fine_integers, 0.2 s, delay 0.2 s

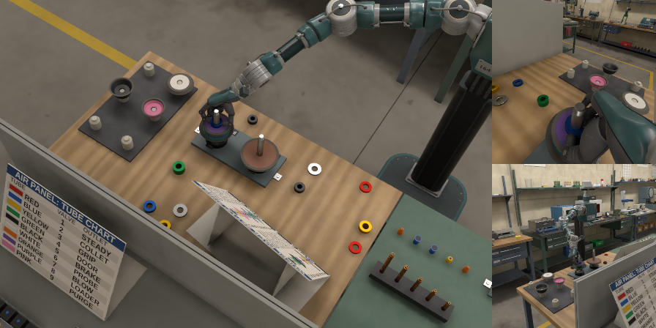R 614 -660 954, 47 17 -87, 35 -94 0, 21, tips 17 21 107, 17 71 108, 6 45 65, -10 42 58, -22 41 52. Base. Camera 1498 -11 2506, -45 -27 -85, -56 83 4
61402,-66040,95414,-29055,-5261,-7751,2119,1740,2145,10656,1678,7060,10762,613,4469,6493,-977,4232,5784,-2151,4128,5247,0,0,0

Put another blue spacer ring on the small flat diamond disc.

61438,-65963,95285,-29050,-5259,-7722,2879,1518,1454,10829,1523,7807,10897,612,4420,6709,-974,4232,5944,-2118,4079,5413,3,1,-1
